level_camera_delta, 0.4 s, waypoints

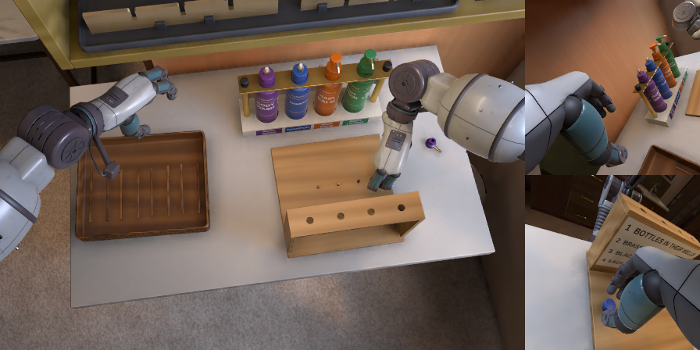R 286 1140 414, -1 100 -2, -37 -2 -93, 31, tips 22 32 153, 30 84 155, 6 84 154. L -220 926 469, 18 95 26, -54 31 -78, 67, tips 22 -14 153, 30 -102 155, 6 -102 154. Base. Camera 1195, 0 94 34, 100 0 0

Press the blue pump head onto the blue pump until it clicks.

R499517499500500500499t500500500i500500500m500500500 L500501500500500500500t500500500i500499500m500499500 B500500500
